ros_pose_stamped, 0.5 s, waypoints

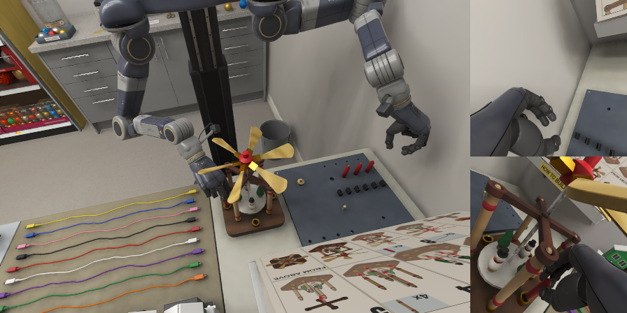R 449 -39 95, 22 11 -97, 86 44 24, 5, tips 14 37 124, 24 58 125, 6 55 125, -10 43 56, -22 42 51. L 485 475 199, 0 0 -100, -64 -77 0, 21, tips 15 -29 124, 23 -65 125, 6 -65 125, -10 -41 66, -21 -39 60. Base. Camera 834 -16 708, -65 5 -76, 19 98 -9
right_pose: {position: {x: 0.4490, y: -0.0394, z: 0.0948}, orientation: {x: 0.516, y: 0.848, z: 0.105, w: 0.063}}
right_gripper: {position: 0.0047}
right_thumb: {thumb_x: 0.0143, thumb_y: 0.0371, thumb_z: 0.1244}
right_index: {index_x: 0.0236, index_y: 0.0584, index_z: 0.1255}
right_middle: {middle_x: 0.0057, middle_y: 0.0552, middle_z: 0.1251}
right_ring: {ring_x: -0.0097, ring_y: 0.0428, ring_z: 0.0557}
right_little: {little_x: -0.0220, little_y: 0.0418, little_z: 0.0510}
left_pose: {position: {x: 0.4850, y: 0.4748, z: 0.1991}, orientation: {x: -0.941, y: 0.339, z: 0.000, w: 0.000}}
left_gripper: {position: 0.0215}
left_thumb: {thumb_x: 0.0154, thumb_y: -0.0287, thumb_z: 0.1242}
left_index: {index_x: 0.0233, index_y: -0.0652, index_z: 0.1253}
left_middle: {middle_x: 0.0060, middle_y: -0.0652, middle_z: 0.1253}
left_ring: {ring_x: -0.0097, ring_y: -0.0406, ring_z: 0.0664}
left_little: {little_x: -0.0215, little_y: -0.0394, little_z: 0.0596}
base: {forward: 0.0000, left: 0.0000, turn_left: 0.000}

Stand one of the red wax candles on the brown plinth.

right_pose: {position: {x: 0.4498, y: -0.0380, z: 0.0866}, orientation: {x: 0.518, y: 0.848, z: 0.100, w: 0.052}}
right_gripper: {position: 0.0000}
right_thumb: {thumb_x: 0.0170, thumb_y: 0.0493, thumb_z: 0.1199}
right_index: {index_x: 0.0219, index_y: 0.0498, index_z: 0.1225}
right_middle: {middle_x: 0.0055, middle_y: 0.0519, middle_z: 0.1234}
right_ring: {ring_x: -0.0107, ring_y: 0.0425, ring_z: 0.0559}
right_little: {little_x: -0.0216, little_y: 0.0418, little_z: 0.0509}
left_pose: {position: {x: 0.4850, y: 0.4749, z: 0.1990}, orientation: {x: -0.941, y: 0.339, z: 0.000, w: 0.000}}
left_thumb: {thumb_x: 0.0155, thumb_y: -0.0287, thumb_z: 0.1242}
left_index: {index_x: 0.0233, index_y: -0.0651, index_z: 0.1253}
left_middle: {middle_x: 0.0060, middle_y: -0.0647, middle_z: 0.1253}
left_ring: {ring_x: -0.0097, ring_y: -0.0406, ring_z: 0.0659}
left_little: {little_x: -0.0209, little_y: -0.0394, little_z: 0.0591}
base: {forward: 0.0001, left: 0.0000, turn_left: 0.000}
